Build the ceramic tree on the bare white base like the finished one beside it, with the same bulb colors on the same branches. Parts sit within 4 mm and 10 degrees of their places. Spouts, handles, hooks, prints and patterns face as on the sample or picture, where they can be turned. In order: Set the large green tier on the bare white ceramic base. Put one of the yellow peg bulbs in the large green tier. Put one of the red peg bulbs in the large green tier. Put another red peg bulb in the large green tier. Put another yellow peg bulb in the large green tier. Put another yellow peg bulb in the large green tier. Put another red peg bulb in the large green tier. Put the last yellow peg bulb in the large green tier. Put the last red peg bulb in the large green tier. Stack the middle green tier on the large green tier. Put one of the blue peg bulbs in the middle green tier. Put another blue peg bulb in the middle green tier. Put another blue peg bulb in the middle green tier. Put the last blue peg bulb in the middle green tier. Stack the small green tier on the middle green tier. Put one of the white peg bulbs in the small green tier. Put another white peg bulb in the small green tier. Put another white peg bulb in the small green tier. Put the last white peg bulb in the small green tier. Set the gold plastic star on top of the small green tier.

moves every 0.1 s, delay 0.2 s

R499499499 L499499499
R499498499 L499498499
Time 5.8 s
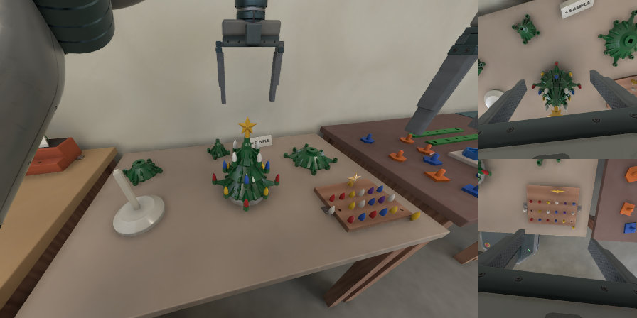C535 R595532318500600500599500512128e647505266 L506533368500600500599500512128e452486305

R499494499e500496501 L499494498e502497502
R499489499e500490501 L499489498e502491501
R499482498e500484501 L499483498e501485501
R499477498e500479501 L499478498e502481501
R499472499e499475501 L499472499e504478502
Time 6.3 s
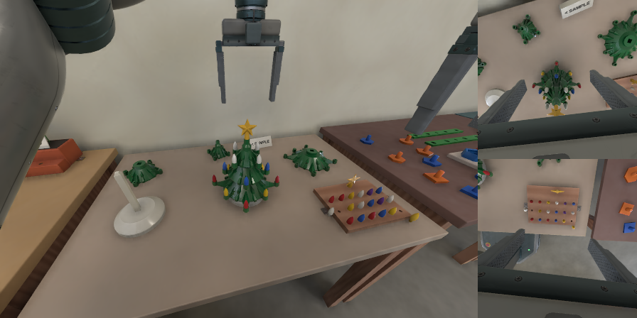C535 R595532318500600500599500512128e647505266 L506533368500600500599500512128e453486305

R499467499e498471501 L499467499e505476501
R499467499e499471501 L499467499e505476501
R499470499e499473501 L499470499e504476501
R499472499e500474501 L499473499e503476502
R499473499e500474501 L499474499e502476502
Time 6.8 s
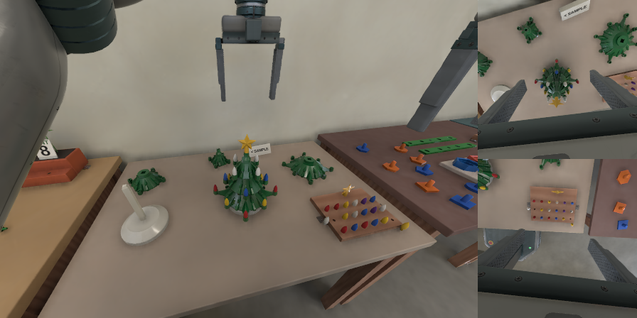C535 R595531318500600500599500512128e647504266 L506531368500600500599500512128e453486305

R499472499e500474501 L499473499e502475502
R499472499e500474501 L499472498e502475501
R499473499e500475501 L499472498e502475501
R499472499e500474501 L499472498e503476501
R499473498e500475501 L499473499e502476502
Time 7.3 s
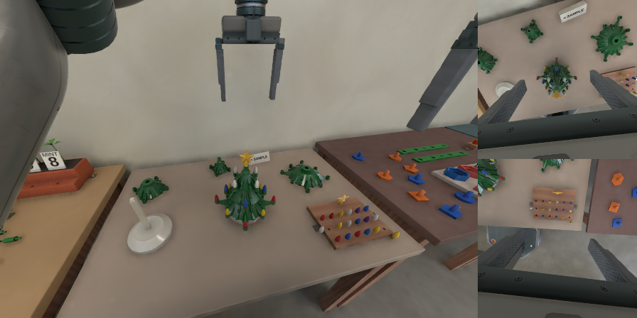C535 R595531318500600500599500512128e647504266 L506531368500600500599500512128e453486305

R499472498e500474501 L499473499e502476502
R499472498e500474501 L499472499e502476502
R499471499e500473501 L499472498e503475502
R499471499e500473501 L499471498e503475501
R499472499e500474501 L499472498e503475501
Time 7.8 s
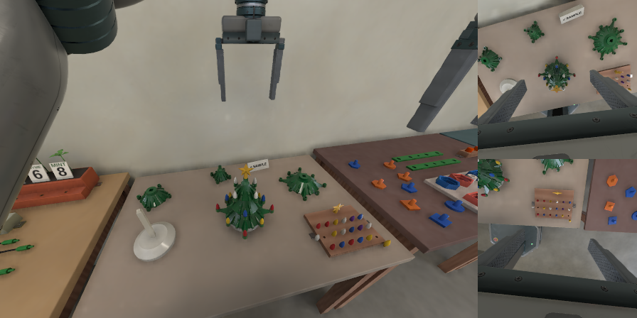C535 R595531318500600500599500512128e647504266 L506531368500600500599500512128e453486305

R499472499e500474501 L499472498e503476502
R499473499e500475501 L499473499e502476502
R499472499e500474501 L499472499e503476502
R499472498e500474501 L498473499e502475502
R499472498e500474501 L499473498e502475502
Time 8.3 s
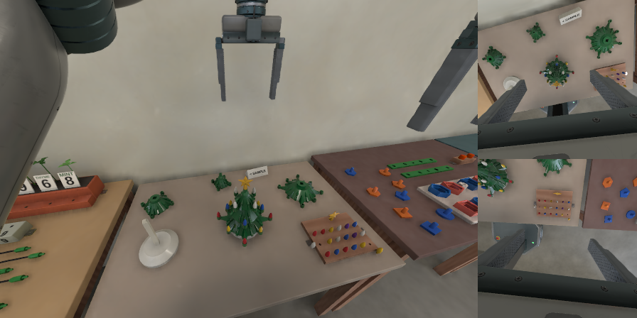C535 R595531318500600500599500512128e647504266 L506531368500600500599500512128e453486305

R499473498e501474501 L499474498e501475502
R499476499e502476501 L499476498e500474502
R499481499e502480501 L499481499e500479502
R499488499e501487501 L499487499e501487502
Le502497502
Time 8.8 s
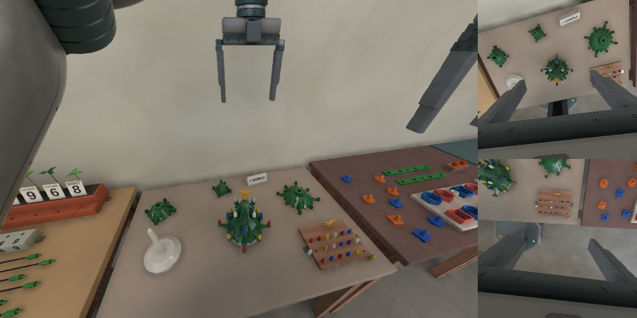C535 R595532318500600500599500512128e647505266 L506533368500600500599500512128e452486305

hold
hold
hold
R498499499500500500460 L497499496
R496509505500500500460e501508510 L488505491
R494521512500501500460e503517520 L476513484
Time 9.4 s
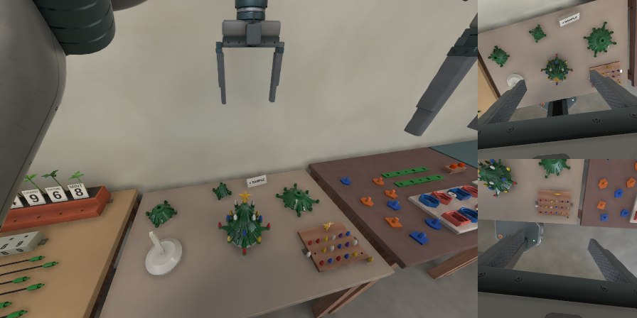C535 R595533318500600500599500512128e647505266 L506533368500600500599500512128e452486305

R490537522500502500482e504524526 L461523476
R488547528 L452529470e428492492
R486553532500503500500 L447532466e425496490
R486555532501503500500 L445532464e428499488
R487556533501503500500 L445533463e434500483
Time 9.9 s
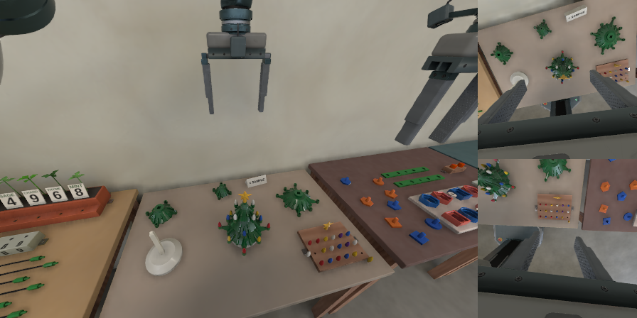C535 R592546326500600499599500510070e648512274 L493541361500600500599500512128e428481301

R488556532501503500500 L446533463e438503481
R487556533501504500500 L446534464e441506481
R487555534501504500500 L446533465e443508480
R486556534501504500500e491517531 L445534465e445510478
R486556534501504500500e490520533 L445534464e446513477
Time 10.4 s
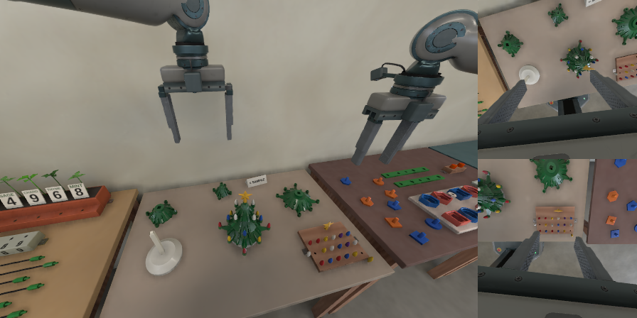C535 R587570341500600499600500505070e646516284 L470556346500600501599500512128e401482292

R487556534501504500500e489519533 L446534464e447515475
R487555534501505500500 L446533464e448518474
R487555534501504500500e485521534 L446533465e449521473
R486556534501504500500 L446533465e450524471
R486556534501504501500 L446534465e449529470
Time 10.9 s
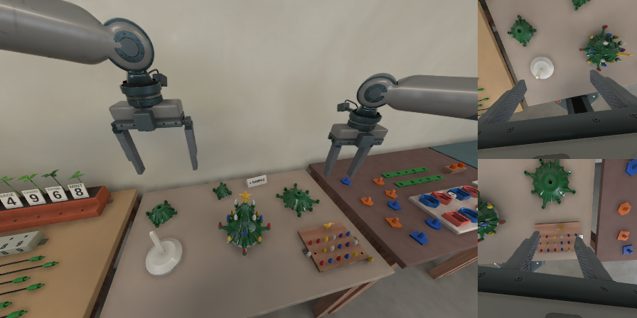C535 R582594356501600499600499499070e641524298 L448571331500600500599500512128e377488280

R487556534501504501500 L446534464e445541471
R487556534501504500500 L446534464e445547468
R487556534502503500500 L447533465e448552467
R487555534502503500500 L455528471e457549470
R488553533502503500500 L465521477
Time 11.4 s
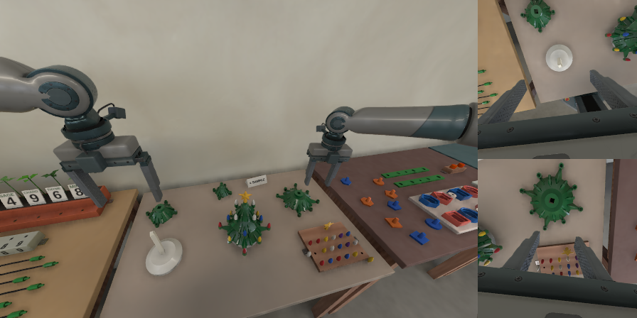C535 R577619370500600499600500493070e633532313 L425586317500600500599499512128e354505266

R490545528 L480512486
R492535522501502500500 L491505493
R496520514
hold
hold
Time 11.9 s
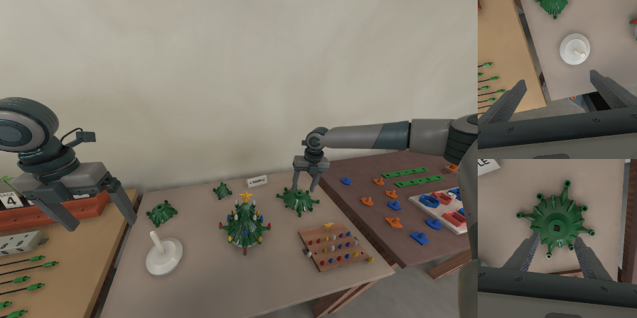C535 R572639382500600499599500490070e624541323 L413593310500600500599500512128e346515259

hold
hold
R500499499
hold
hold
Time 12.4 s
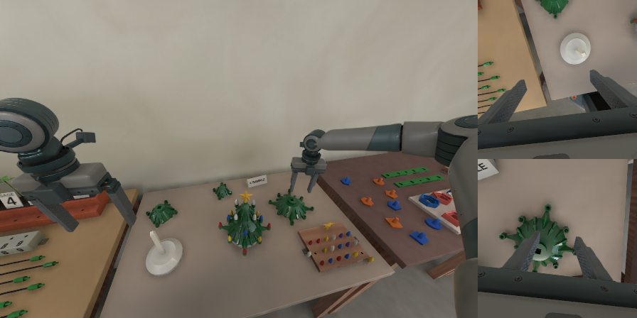C535 R572640384500600500599500489070e624541323 L413593310500600500599500512128e346515259

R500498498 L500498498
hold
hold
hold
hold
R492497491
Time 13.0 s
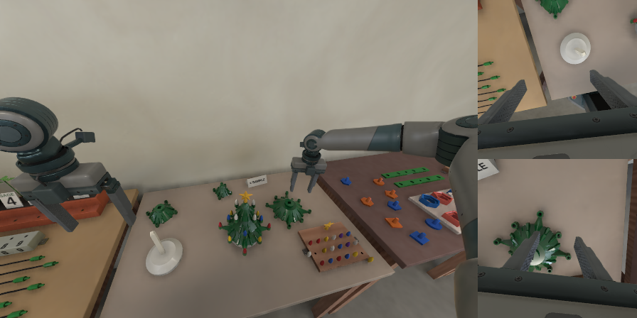C535 R572640383500600500599500489070e624541323 L413593310500600500599500512128e346515259

R482496483
R470495471
R463496466e491491505
R466505468
R473514475
R485521485
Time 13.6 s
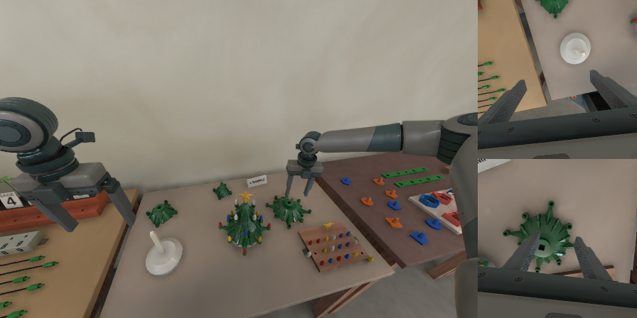C535 R562639374500600500599500489070e622539324 L413593310500600500599500512128e346515259

R493521492
R499514497
hold
R501501499
hold
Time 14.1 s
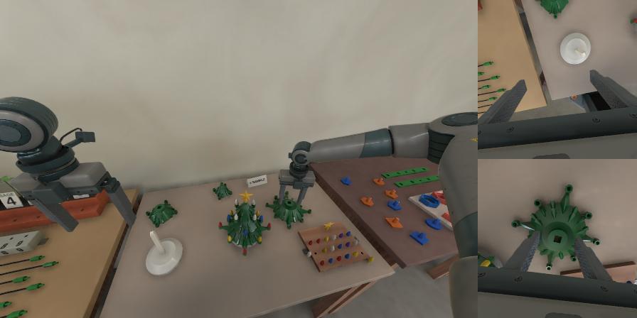C535 R557646369500600500599500489070e620542326 L413593310500600500599500512128e346515259

hold
R500499499500500500460
R500499499500500500460
R500499499500500500460
R500499499500500500490
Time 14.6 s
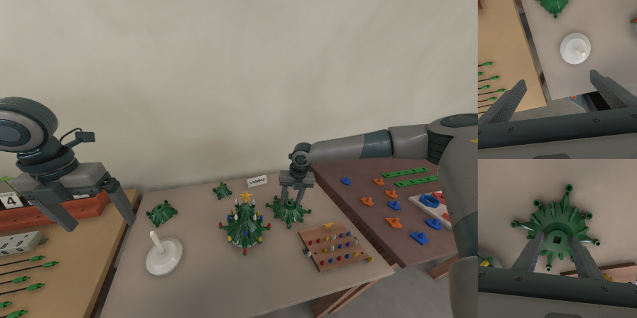C535 R557647369500600500599500489039e620542326 L413593310500600500599500512128e346515259

R500492499500500500490
R499479499500499500490
R495462499
R489446498500497500500e499473495
R483436498501495500500e493468497
R478432497501492500500e488466499
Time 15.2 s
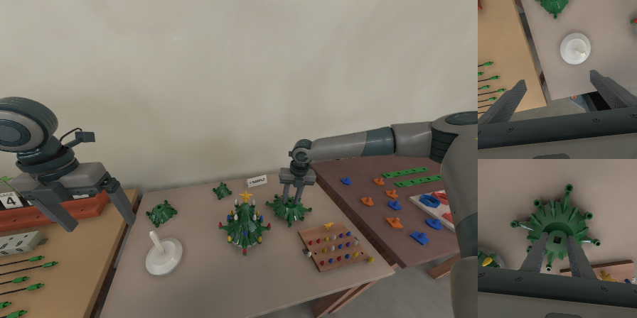C535 R556640369500600500600500490039e620537324 L413593309500600500599500512128e346515259

R475433497500489500500e486468500
R472435497500487500500e483469501
R471437497500486500500e480470502
R470437496500486500500e479470502
R470437496500486500500e478471502
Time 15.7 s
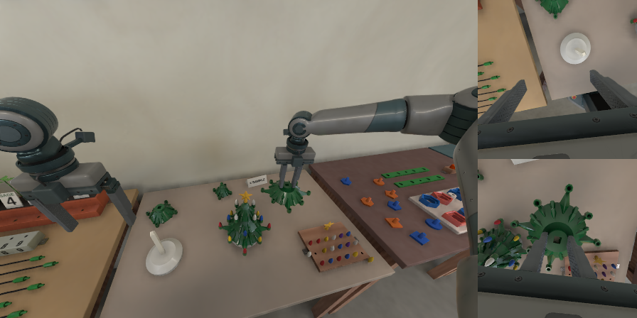C535 R546612368500600500600500504039e615523324 L413593310500600500599500512128e346515259

R470437496500487500500e476472502
R473444496501489501500e478475501
R478454497501492501500e481479500
R485468497501495500500
hold
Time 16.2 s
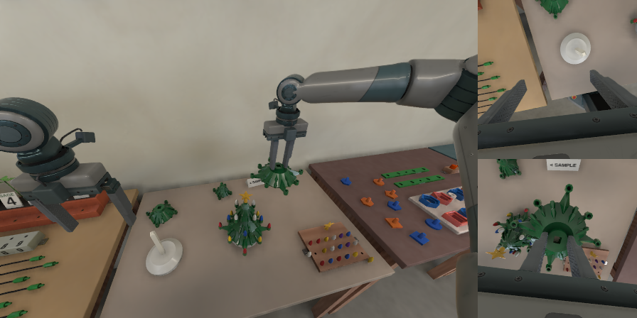C535 R534588367500600500597500523039e607512324 L413593310500600500599500512128e346515259

R498492498500499500500
hold
hold
R501498499
hold
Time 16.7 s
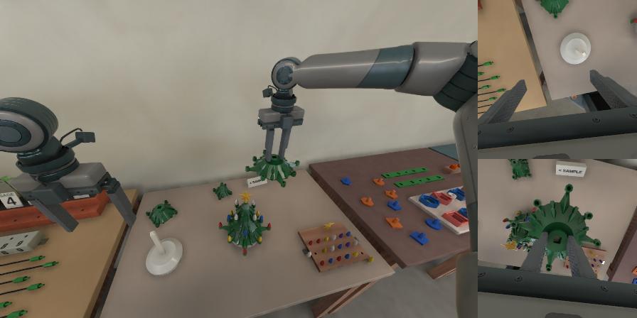C535 R531582367500600500596500526039e605510324 L413593310500600500599500512128e346515259

B497505503
B493515508
B487526513
B482536518
B477544523
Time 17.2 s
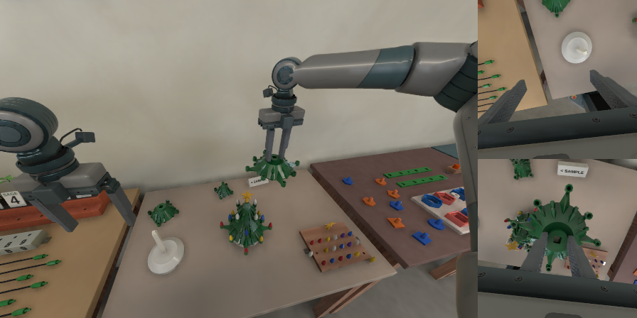C535 R531582366499600500597501526039e601510322 L413592309499600499599501512128e342515256

B473551527
B471556529
B469560531
B468561532
B468560532
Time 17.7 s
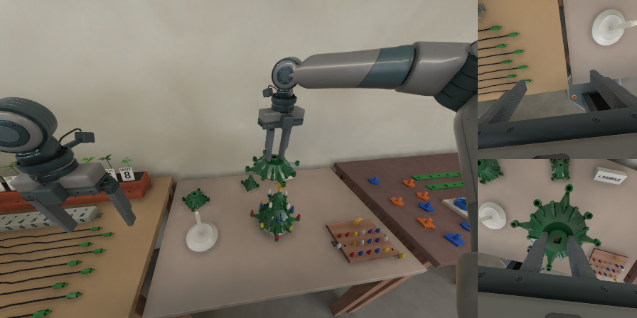C535 R531582366500600500596500526039e600510323 L413593309500600500599500512128e342515255

B470557530
B473553528
B476546525
B480539521
B485529515
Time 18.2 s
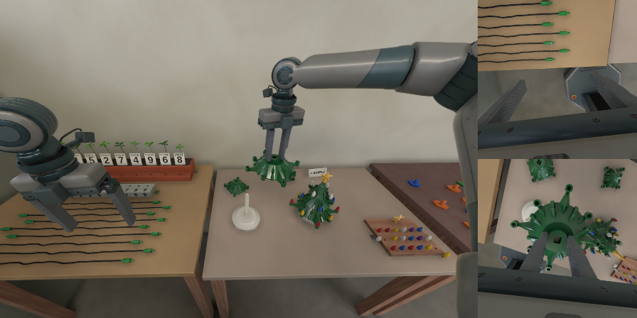C535 R531582367501600500596499526039e603510324 L414593310500600500599500512128e344515257

B491519510
B496509505
hold
hold
hold
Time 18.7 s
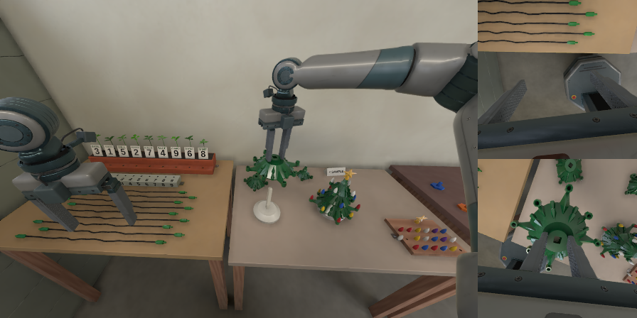C535 R532582367500600500596500526039e606510325 L414593310500600500599500512128e347515260

hold
hold
hold
hold
hold
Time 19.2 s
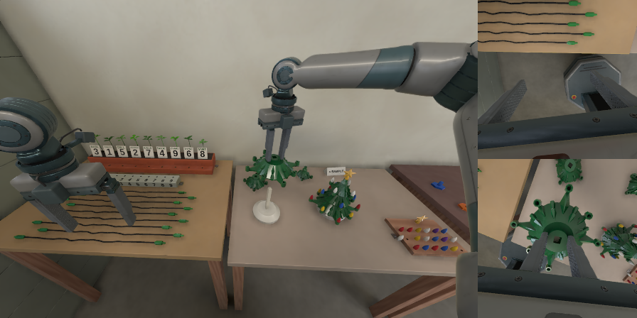C535 R531582367500600500596500526039e605510324 L413593309500600500599500512128e346515259

R501510498
R501524496
R501543495
R502553496e502525511
R502553497e501525511
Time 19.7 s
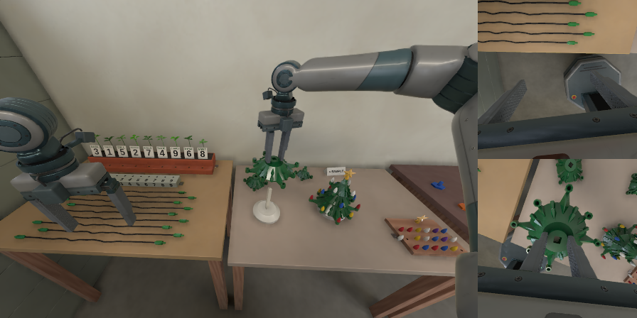C535 R531587366500600500596500526039e606513325 L413593310500600500599500512128e346515259

R501546498e500522510
R501534498e499518508
R500526498e498514507
R500526499e499514506
R500533499e497518508
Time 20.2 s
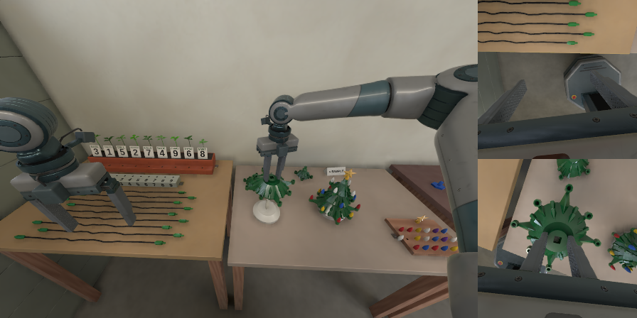C535 R531608366500600500596500526039e606522329 L413593309500600500599500512128e346515259

R501546499e496524510
R500554499e494529512
R501556498e494531512
R500550498e493529511
R501537498e494522508
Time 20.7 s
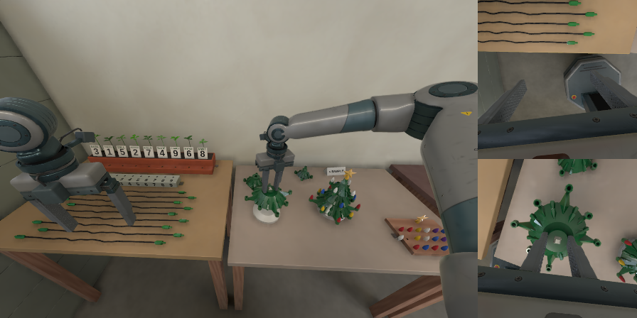C535 R531626366500600500596500526039e604532333 L413593309500600500599500512128e346515259

R500523499e496514505
R500510499e497508503
Re497503502
hold
hold
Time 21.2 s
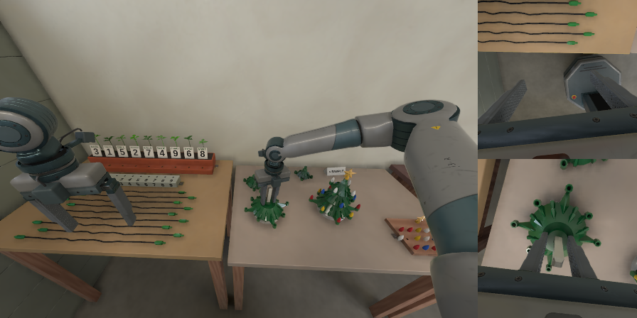C535 R531639366500600500596500526039e603538335 L413593309500600500599500512128e346515259

R501501499500499501517
hold
hold
R501499499500500500500
R500497499
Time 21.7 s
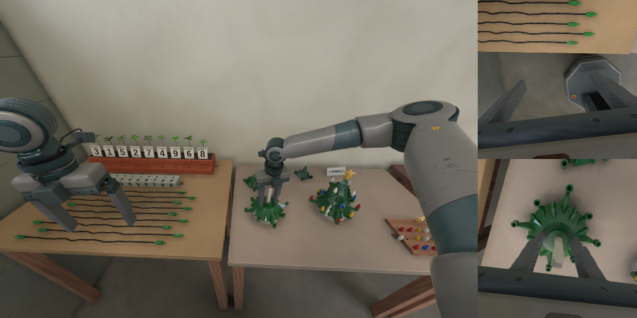C535 R531640366500600500596500527056e604538335 L413593310500600500599500512128e346515259

R500485499
R501471499
R503453498e506475491
R506441496e509468487
R512434492
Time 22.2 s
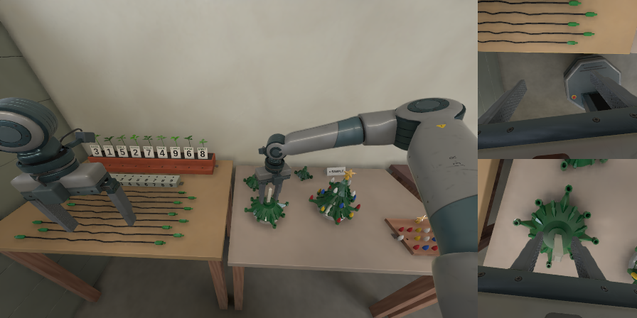C535 R531632366500600500596500527056e605534334 L413593309500600500599500512128e346515259

R519435488500501500500
R530446481
R541461475499502500500
R551481469499502500500e546496465
R557497468499503500500
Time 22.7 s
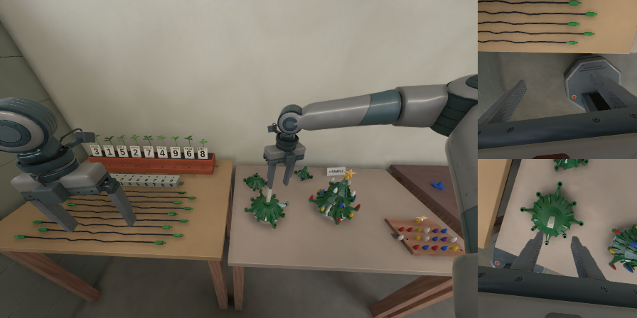C535 R541608360499600501597500526056e616523323 L413593310500600500599500512128e346515259

R561508468499503499500
R563513471499503499500
R564513474500503499500
R564513476500503500500e547526450
R565513477500504500500e543528448
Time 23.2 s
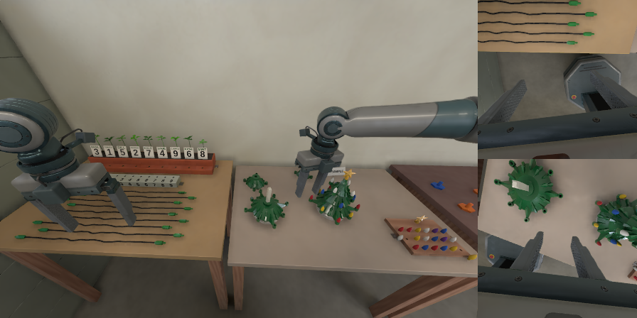C535 R566610348499600500598500522056e638529305 L413593310500600500599500512128e346515259

R565513478500504499500e539530447
R565513479500504499500e535533446
R565514481499504499500e531538447
R565514482499504499500e527540447
R566513483500504499500
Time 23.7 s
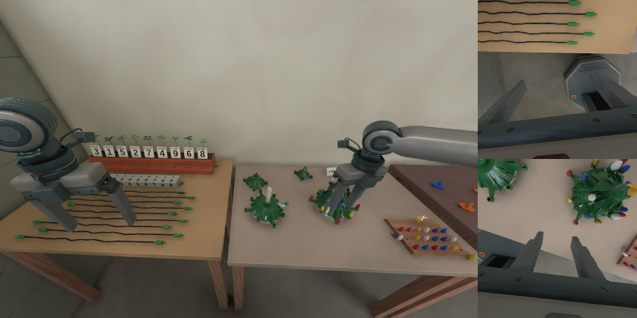C535 R593615339499600500599501516056e656542281 L413593310500600500599500512128e346515259

R567513483500504499500
R567513483500505499500
R566513483500505499500
R566513484500504499500
R567513485500504499500e503525463
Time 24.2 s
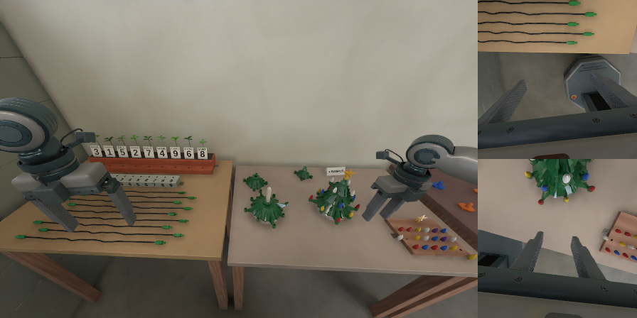C535 R621622332499600500599501510056e663558258 L413593310500600500599500512128e346515260

R567513485500504499500e502522466
R567512486500504499500e500522472
R566512486500504499500
R566512487500504499500
R566513487500504499500
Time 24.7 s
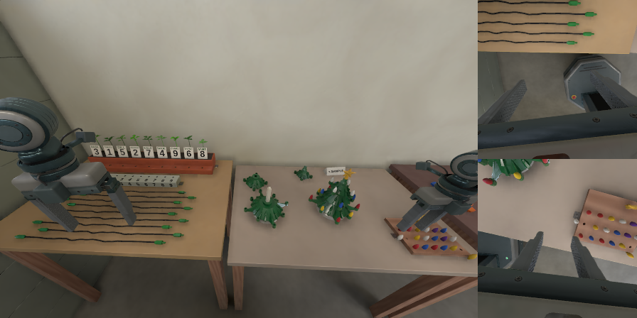C535 R650628326499600500600501504056e664568243 L413593310500600500599500512128e345515260

R567512487500504498500e499507488
R567512487e499506492
R567512488501503498500e500503498
R567512488501503499500e500499500
R566512488e501497507
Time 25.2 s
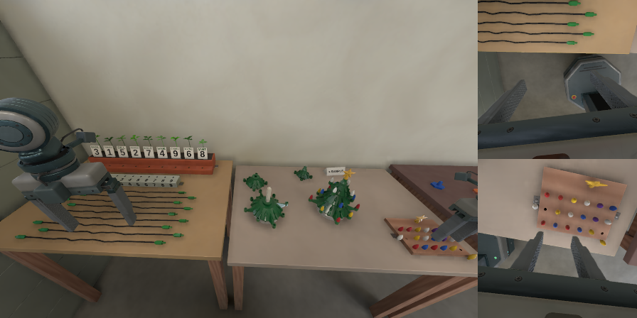C535 R678634320499600500600501499056e664572237 L413593310500600500599500512128e345515260

R564511488500502499500e501493512
R554509490500502498500e501493513
R542506493e501493513
R525502496
R512499499
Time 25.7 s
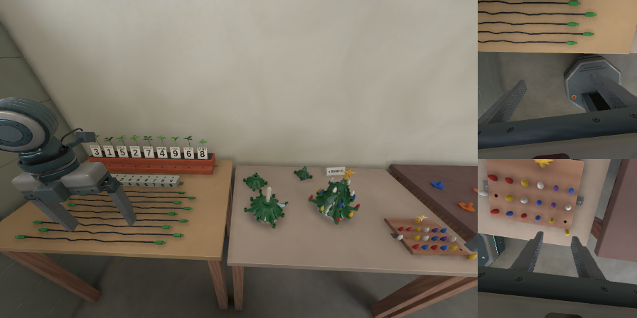C535 R703639315498600500600502496056e664570240 L413593310500600500599500512128e345515260

hold
hold
hold
hold
hold
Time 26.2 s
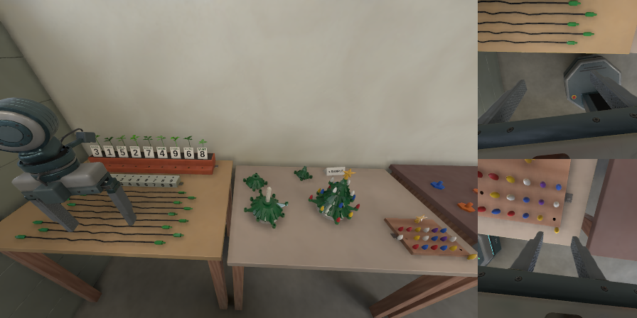C535 R706640315500600500600500496056e664569241 L413593310500600500599500512128e345515260

R499498500
R498498500
hold
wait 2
R499507500500500500466
R498516500
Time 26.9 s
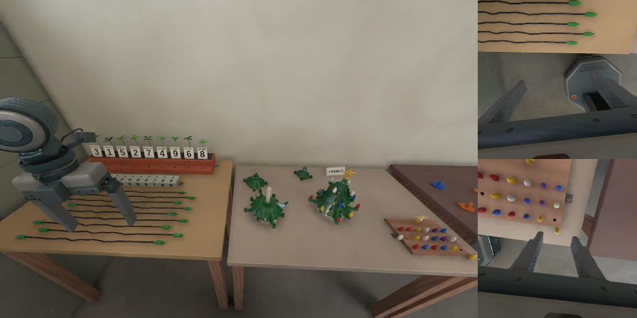C535 R706639315500600500600500496056e664569241 L413593310500600500599500512128e345515260

R499526500
R499530500
R499527499
R499520499
R500511499
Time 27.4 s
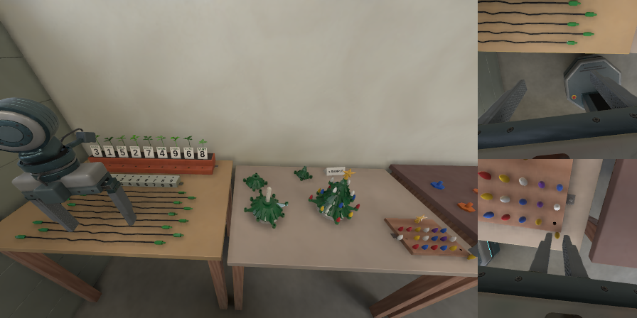C535 R706650316500600499600500496022e664569243 L413593310500600500599500512128e345515260

hold
hold
R499498499
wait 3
R499498499500500500488
hold
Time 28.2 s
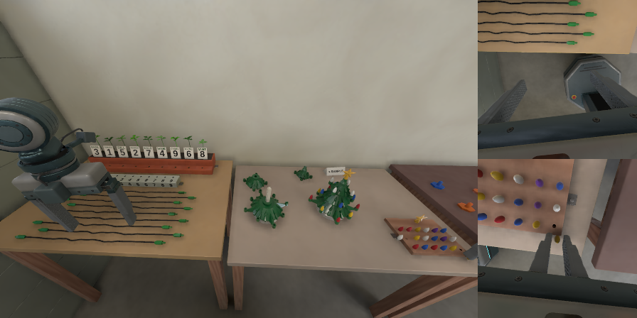C535 R706653316500600500600500496022e664568244 L413593310500600500599500512128e345515260

hold
hold
R499497499
R498485500
R494472501
R481461506501498500500
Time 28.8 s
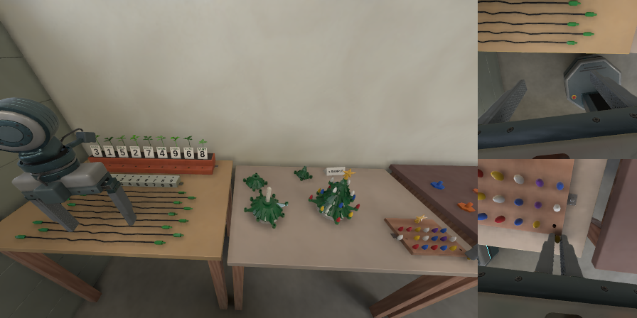C535 R706652316500600500600500496011e664568243 L413593310500600500599500512128e345515260

R465458510500497500500
R451460514500495500500
R443464517500494500500e500500498
R438469518500493500500e500501503
R436472519500493500500
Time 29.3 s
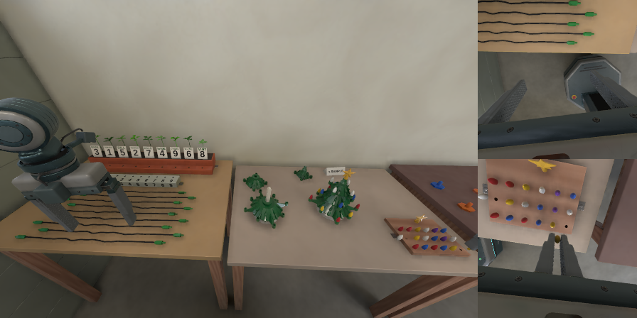C535 R694637320500600500600500500011e664569240 L413593310500600500599500512128e345515260

R434475520500492501500
R434477520500491501500
R433478520499490501500
R433479520500490501500
R432480521500489501500
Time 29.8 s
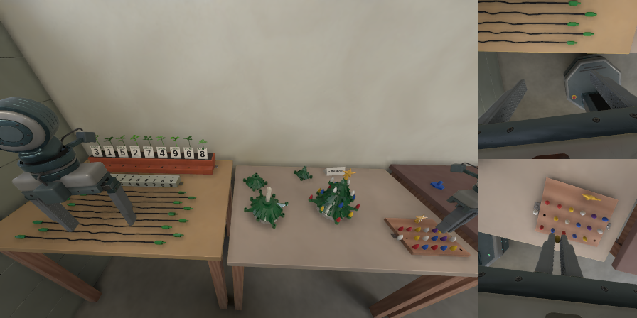C535 R667626328501600500599499511011e664566244 L413593310500600500599500512128e345515260

R432481520500489501500
R432481520500488501500
R432481521500488502500
R433482521500488501500
R433483520500488501500e488473546
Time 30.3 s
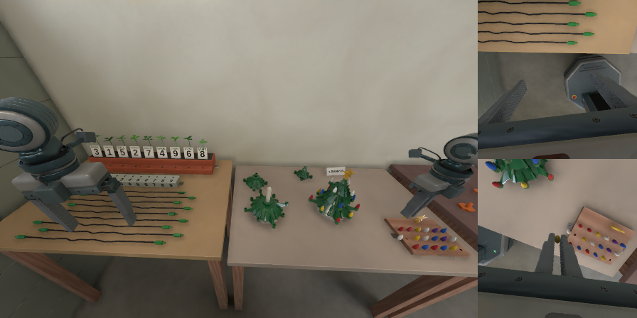C535 R639618337501600500596499527011e663558258 L413593310500600500599500512128e346515260

R433483520500488501500e485471549
R433483520500488501500e482469550
R433483520500488501500e477469553
R432484520500487501500e474469553
R433484520500487501500e470470553
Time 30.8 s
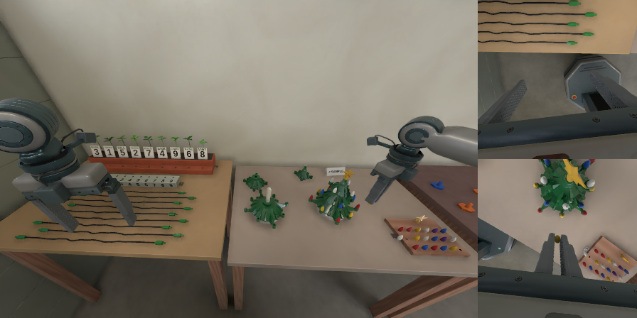C535 R611611347501600500590499544011e657546278 L413593310500600500599500512128e346515260

R433485520500488501500e467472552
R433485520500488501500e463474552
R433485521500488501500e459474551
R432486520500488501500
R432489520501489501500
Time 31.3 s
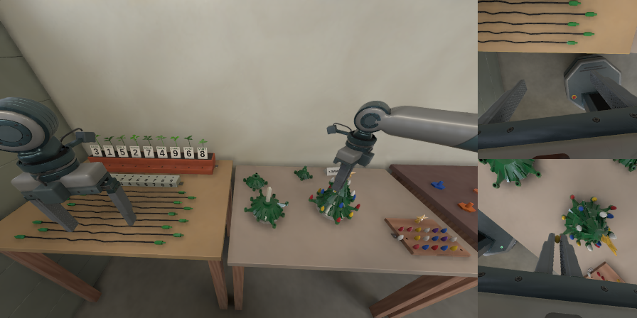C535 R583605356500600500581500559011e643533300 L413593310500600500599500512128e346515259

R432495520501489501500
R433502520501489500500e448490546
R434510520500490500500e446494544
R434516520500491501500e444499542
R436522520500492501500e445506539
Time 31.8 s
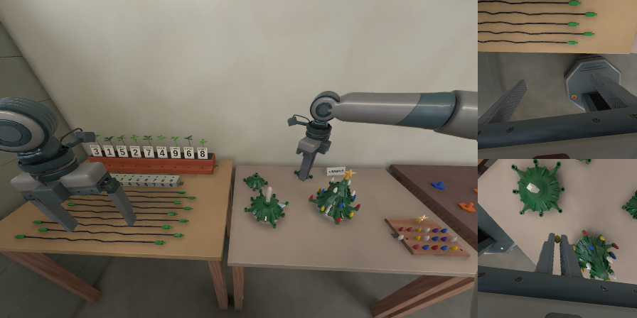C535 R554603365501600500570500572011e622527320 L413593310500600500599500512128e346515259

R438526519501492501500e445511536
R441532518501493501500e446516533
R446539516501494501500e448521530
R454548514501496501500
R464553511501497500500
